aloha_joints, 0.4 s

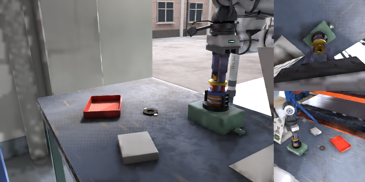R joints -65 98 70 120 73 103 168, 633 30 154, 0 0 -100, -71 -70 0, 32. Torso joints 564. Base. Camera 1257 249 311, -72 -63 -30, -65 76 -3
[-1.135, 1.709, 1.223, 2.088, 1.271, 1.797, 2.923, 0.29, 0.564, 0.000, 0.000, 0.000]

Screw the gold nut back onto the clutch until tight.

[-1.135, 1.707, 1.222, 2.088, 1.272, 1.799, 2.941, 0.41, 0.564, 0.000, 0.000, 0.000]
